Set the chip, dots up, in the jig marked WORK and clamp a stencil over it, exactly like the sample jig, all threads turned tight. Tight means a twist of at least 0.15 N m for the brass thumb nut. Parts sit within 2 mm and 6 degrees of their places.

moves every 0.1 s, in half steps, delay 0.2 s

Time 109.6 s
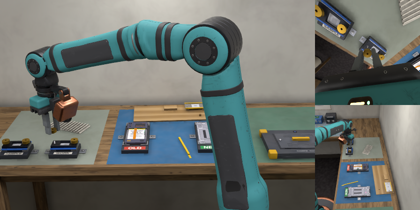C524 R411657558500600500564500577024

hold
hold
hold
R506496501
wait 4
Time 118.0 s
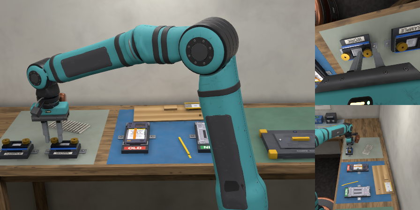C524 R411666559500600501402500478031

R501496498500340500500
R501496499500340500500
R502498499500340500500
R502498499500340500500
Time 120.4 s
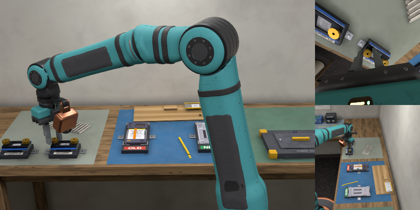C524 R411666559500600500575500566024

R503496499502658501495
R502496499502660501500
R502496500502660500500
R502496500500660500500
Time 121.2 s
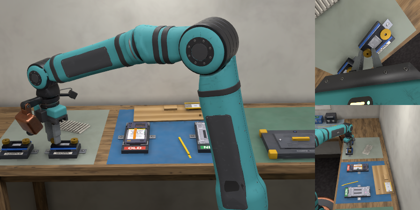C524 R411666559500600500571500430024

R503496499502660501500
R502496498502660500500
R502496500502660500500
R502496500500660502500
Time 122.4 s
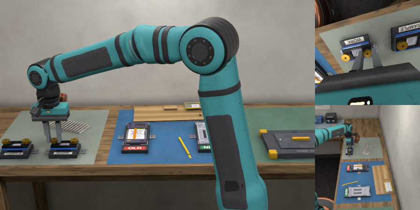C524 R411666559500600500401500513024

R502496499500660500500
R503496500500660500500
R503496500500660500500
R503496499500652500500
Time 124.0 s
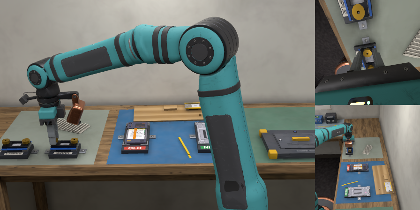C524 R411666559500600500479500598031

R503496499500344500500
R503496500500344500500
R503496500500344500500
R502498499500344500500
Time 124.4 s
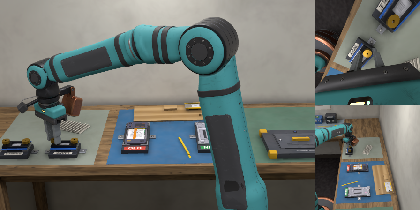C524 R411666559501600500415500552031

R502498499501344502500
R502498500500344502500
R504496498500344502500
R504496499500344500500
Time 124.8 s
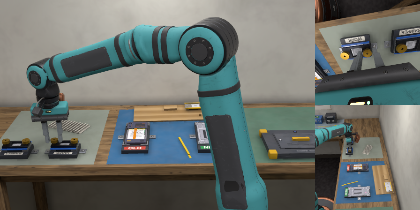C524 R411666559500600500403500474031

R503496499500344500500
R503498500500346500500
R502498499500346500500
R502498499500346500500
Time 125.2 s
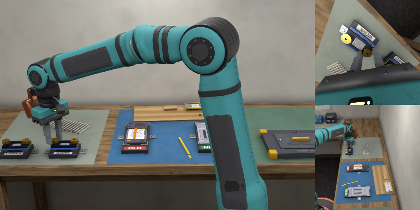C524 R411666559500600501452500412031

R502496499500344500500
R502496500500344500500
R502496500500344500500
R503498499498344499500
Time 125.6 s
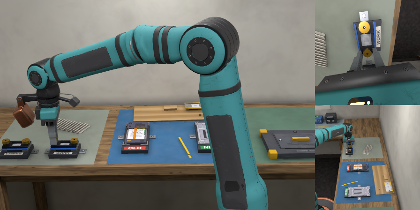C524 R411666559500600501521501402031

R503498499498344499500
R503498500498344499500
R503496500500344500500
R502496499500344500500
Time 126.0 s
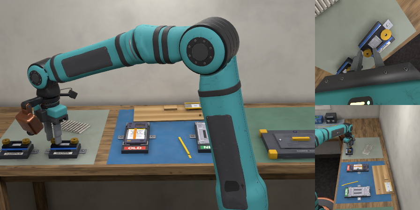C524 R411666559500600500590500457031

R502496500500344500500
R502498498500344500500
R502498498500366500500
R503498499500408500500
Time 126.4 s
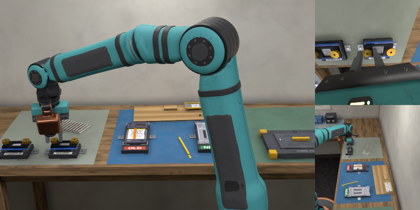C524 R411666559500600500597500526031

hold
R503496500500480500500
hold
hold
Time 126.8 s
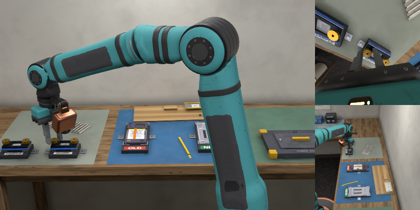C524 R411666559500600500572500569031

hold
hold
R501498499500546500489
R501498499500590500500
R503498500500630500500
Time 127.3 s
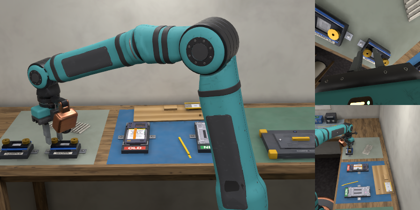C524 R411666559500600500572500570028

R503498500500648500500
R503498499500654500495
R502498500500656500500
R502498500500656500500
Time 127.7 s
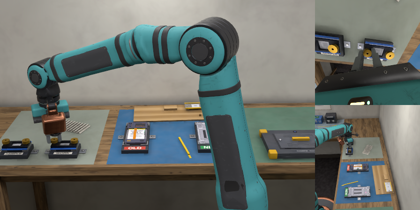C524 R411666559500600500599500514024

R502498500500656500500
R502498499502656499500
R503498501502656499500
R503498500501656501500
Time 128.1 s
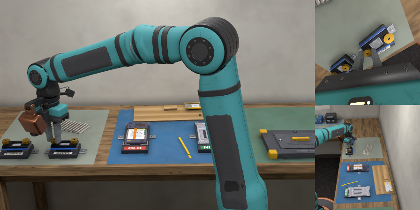C524 R411666559500600500579500438024

R503498499502656501500
R503498499502656501500
R502498498502656500500
R504498500502656500500
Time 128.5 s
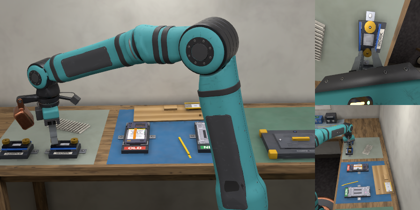C524 R411666559500600500509500400024

R504496499502656500500
R504496498500654500500
R503496500500654500500
R503496500500656500500
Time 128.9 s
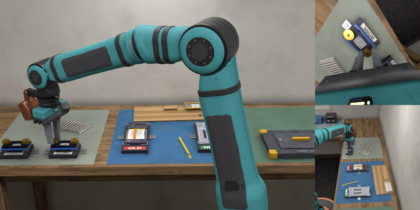C524 R411666559500600500434500425024

R503496499500656500500
R503496499500656500500
R502496498500656500500
R502496498500656500500
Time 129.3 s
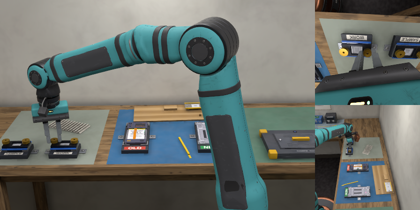C524 R411666559500600500400500495024

R502496499500656500500
R502496499500656500500
R502496499500656500500
R503496500500656500500
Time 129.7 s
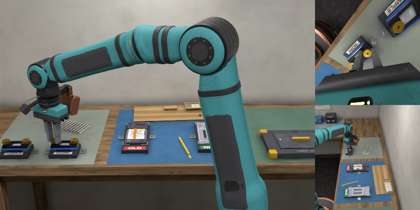C524 R411666559500600500428500569024

R503496499500656500500
R503496499500636500500
R502496498500594500500
hold
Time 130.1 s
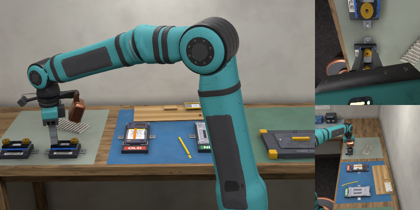C524 R411666559500600500500500600024

R502496500
hold
hold
hold
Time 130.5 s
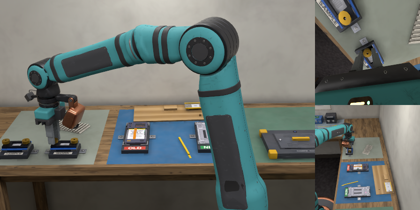C524 R411666559500600500530500595024

R502496499500454500510
R502496499500410500507
R502498499500370500500
R502498500500352500500
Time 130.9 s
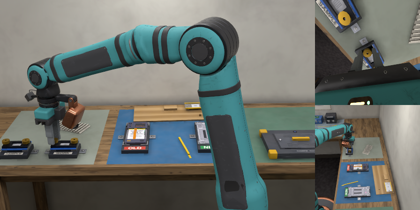C524 R411666559500600500523500597034

R502498500500346500500
R502498498500344500500
R503498499500344500500
R503498500500344500500
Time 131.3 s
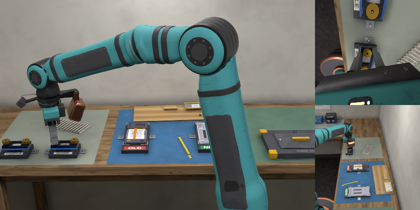C524 R411666559500600500460500592031

R503498500500344500500
R502498499500346500500
R502498499501346502500
R502498500500346502500
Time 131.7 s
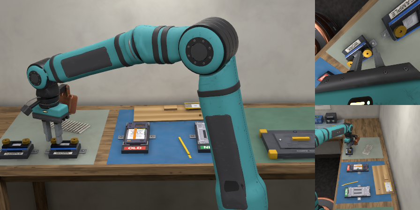C524 R411666559501600500403501524031

R504498498500344502500
R504498499500344500500
R503498499500344500500
R503496500500344500500
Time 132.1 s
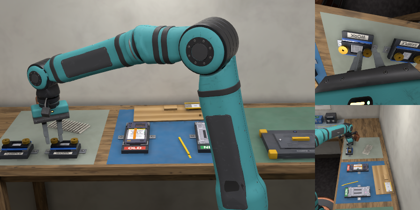C524 R411667559500600500415500447031

R502496499500344500500
R502496499500344500500
R502496499500344500500
R502498500500344500500
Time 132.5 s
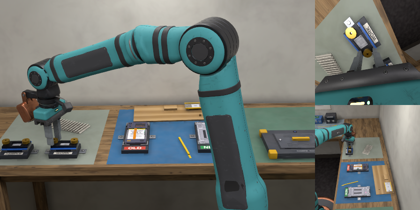C524 R411666559500600501480500402031

R502498500500344500500
R503498499498344499500
R503496499498344499500
R503496500498344499500
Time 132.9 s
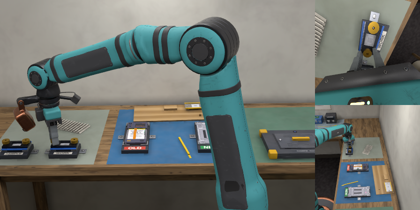C524 R411667559500600501558501418031

R503496500500344500500
R502498499500344500500
R502498500500344500500
R502498498500344500500
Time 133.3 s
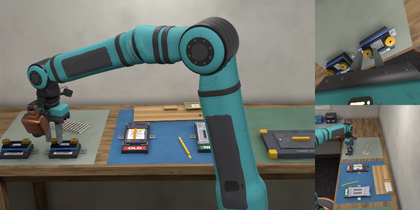C524 R411666559500600500599500486031

R502498498500366500500
R503496499500408500500
hold
hold
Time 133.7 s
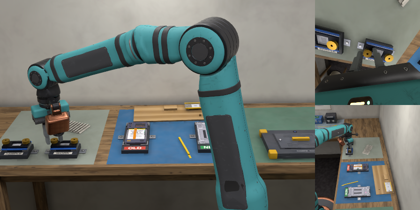C524 R411667559500600500581500559031

hold
hold
hold
R501498499500544500489
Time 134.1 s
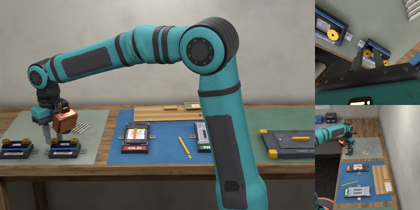C524 R411666559500600500572500569031

R501498499500590500500
R503498500500630500500
R503498500500648500500
R503498499500652500495
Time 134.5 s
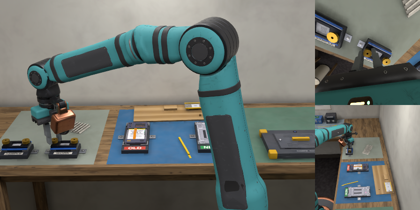C524 R411666559500600500586500551024

R502498500500654500500
R502498500500656500500
R502498500500656500500
R502498499503656501500
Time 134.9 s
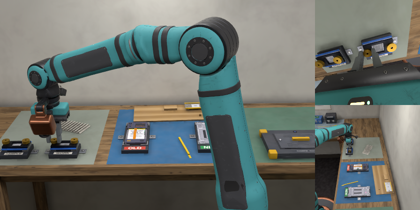C524 R411666559500600500597500475024

R503498501503656501500
R503498500501656501500
R503498499502656501500
R503498499502656501500
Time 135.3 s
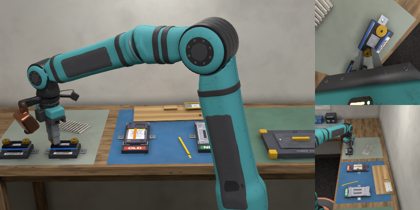C524 R411666559500600500557500418024

R502498498502656500500
R504496500502656500500
R504496499500656500500
R504496498500656500500
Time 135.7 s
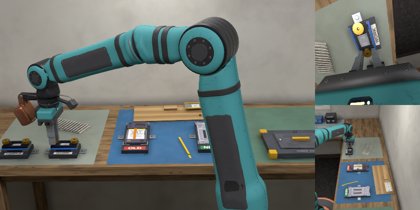C524 R411666559500600500470500405024

R503496500500656500500
R503496500501654501500
R503496499502654501500
R503496499502656501500
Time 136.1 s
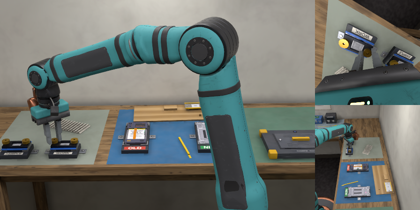C524 R411667559500600500410500456024

R502496498500656500500
R502496498500656500500
R502496499500656500500
R502496499500656500500
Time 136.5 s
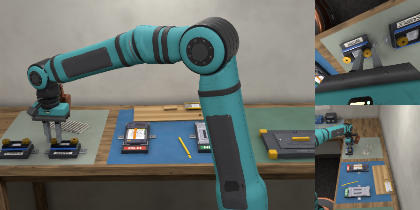C524 R411667559500600501403500525024

R502496499500656500500
R503496500500656500500
R503496499500656500500
R503496499500636500500
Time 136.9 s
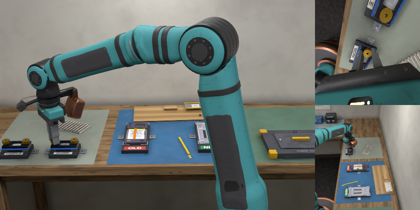C524 R411667559500600500461500592024

R502496498500592500500
R502496500500550500500
hold
hold
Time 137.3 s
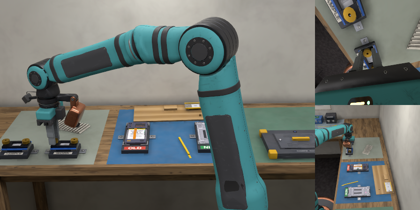C524 R411667559501600500526500597024

hold
hold
R502496499501456502510
R502496499500412500507
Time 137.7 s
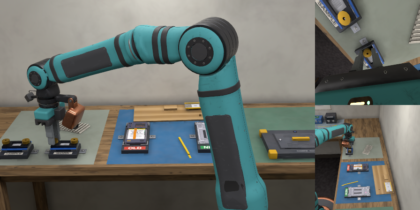C524 R411667559501600500531500595024

R502496499500372500500
R502498500500356500500
R502498498500350500500
R502498498500348500500
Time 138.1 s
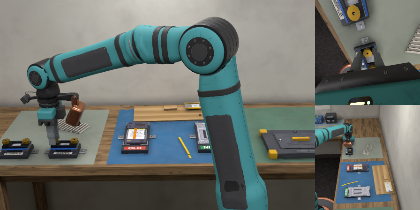C524 R411666559500600500489500599031

R503498499500346500500
R503498499500346500500
R503498500500348500500
R503498501500348500500
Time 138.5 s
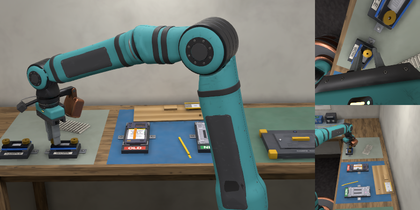C524 R411667559500600500428500570031

R502496499500348500500
R502496500500348500500
R502496498500348500500
R502496498500348502500
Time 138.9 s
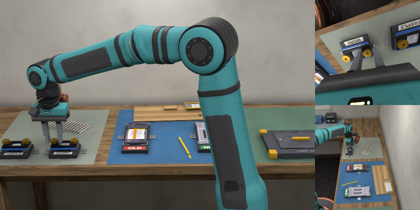C524 R411667559501600500400501498031

R503498499499346502500
R503498500499354502500
R503498500500390500500
hold
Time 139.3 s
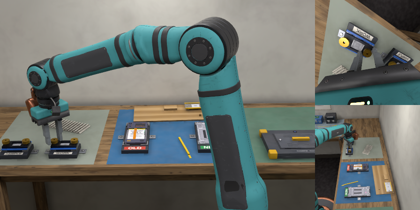C524 R411667559500600501431500427031

hold
hold
hold
hold
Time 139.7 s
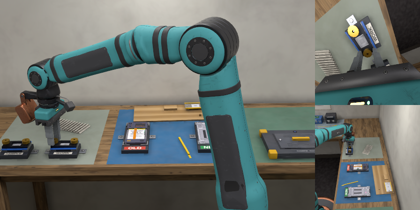C524 R411667559500600501473500404031

R502496499500500500486
hold
hold
hold
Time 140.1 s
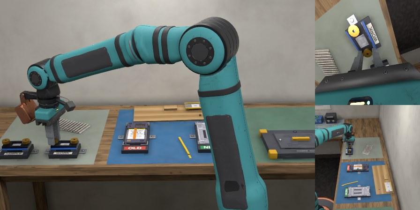C524 R411667559500600500473500404024

R502496499500508500500
R502496499500544500500
R502496499500588500490
R502496499501626502500
R502496499501644502500
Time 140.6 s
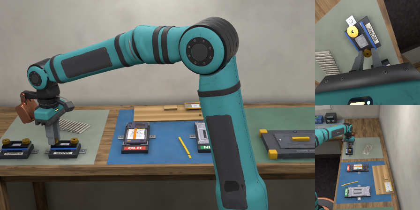C524 R411667559500600500458500409024

R502496499501652502500
R503496500500654500500
R503496499500642500500
R503496499500624500500
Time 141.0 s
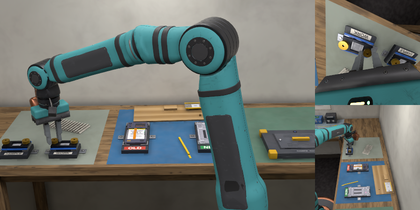C524 R411667559500600500407500463024

R502496498500602500500
R502496500500584500500
R502496500500566500500
R502496500500552500500
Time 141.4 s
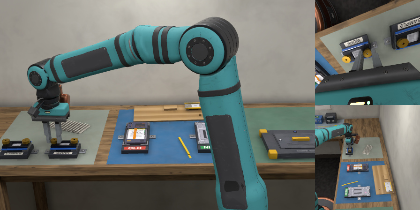C524 R411667559500600500401500517024

R502496499500534500500
R502496499500520500500
hold
hold
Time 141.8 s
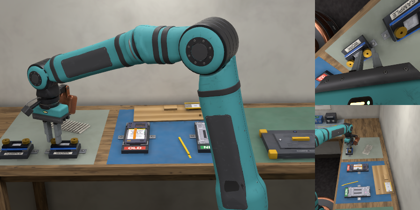C524 R411667559500600500409500543024

hold
R502496499500502500517
hold
hold
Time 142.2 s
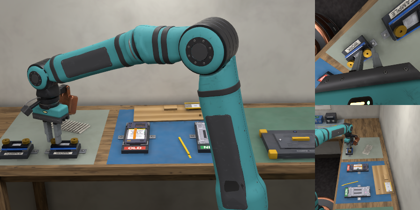C524 R411667559500600500410500544027

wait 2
R504492498
R504486498
R505464497
R507438496
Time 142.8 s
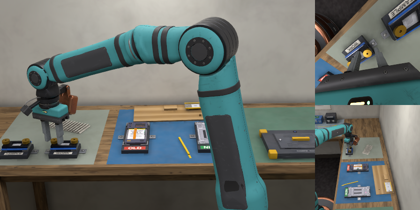C524 R411666559500600500410500544041

R522414489
R543398479
R559390471
R564388466
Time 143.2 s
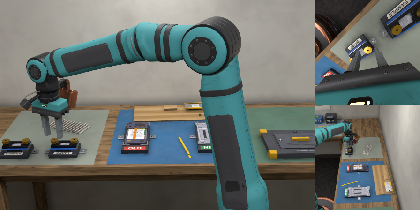C524 R413658558500600500410500544041

R553390472
R535396480
R520414490
R509434496
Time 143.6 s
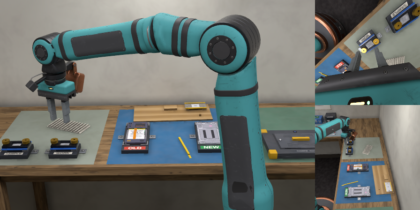C524 R421642554500600500410500544041

R506460499
hold
hold
R502496499
